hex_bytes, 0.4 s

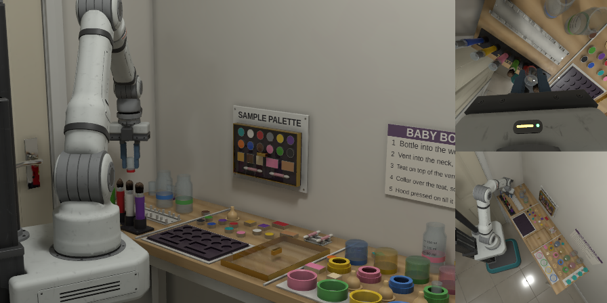R -282 445 1909, 0 100 1, 100 0 -6, 24. Base. Camera 613, 0 21 98, 100 0 0

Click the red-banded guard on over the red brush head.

65B706825800800800D9B800800800
